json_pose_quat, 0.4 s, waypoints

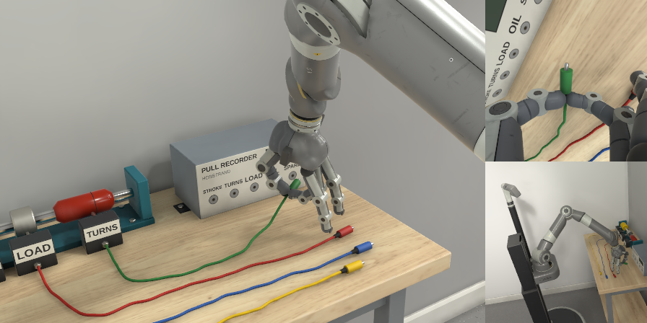R 689 -89 71, 29 -3 -96, -89 -36 -26, 0, tips 0 -13 158, 30 100 174, 0 9 160, -30 100 174. Camera -81 598 624, 73 -54 -42, -62 -78 -5
{"arm": {"position": [0.689, -0.089, 0.071], "rotation": [0.070, -0.815, 0.560, -0.132], "gripper": 0.000, "thumb": [0.000, -0.013, 0.158], "index": [0.030, 0.100, 0.174], "middle": [0.000, 0.009, 0.160], "ring": [-0.030, 0.100, 0.174]}}

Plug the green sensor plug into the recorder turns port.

{"arm": {"position": [0.705, -0.061, 0.076], "rotation": [0.046, -0.913, 0.360, -0.186], "thumb": [0.000, 0.000, 0.150], "index": [0.030, 0.103, 0.171], "middle": [0.000, -0.013, 0.145], "ring": [-0.030, 0.104, 0.172]}}
